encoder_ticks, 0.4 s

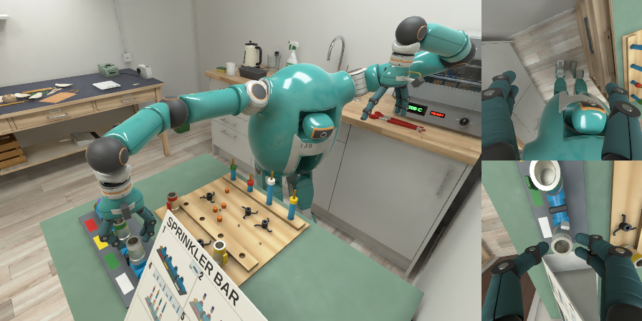R joints 58 90 -40 49 91 -95 -129, 413 -694 138, 1 -1 -100, -25 97 -1, 38, tips 0 -28 145, 12 27 147, -12 27 147. L joints 122 61 -63 114 -55 101 -3, 325 97 330, 0 0 -100, 0 -100 0, 126, tips 0 75 145, 12 -74 147, -12 -74 147. Torso joints 468. Base. Camera 899 -597 635, -79 29 -53, 34 94 2
2708,3070,1596,2605,3082,971,575,38,0,-28,145,12,27,147,-12,27,147,3434,2738,1328,3348,1420,3202,2015,126,0,75,145,12,-74,147,-12,-74,147,468,0,0,2048

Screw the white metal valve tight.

2700,3072,1598,2613,3087,975,580,25,0,-21,146,12,19,147,-12,19,147,3434,2738,1328,3348,1420,3202,2016,126,0,75,145,12,-74,147,-12,-74,147,468,0,0,2048
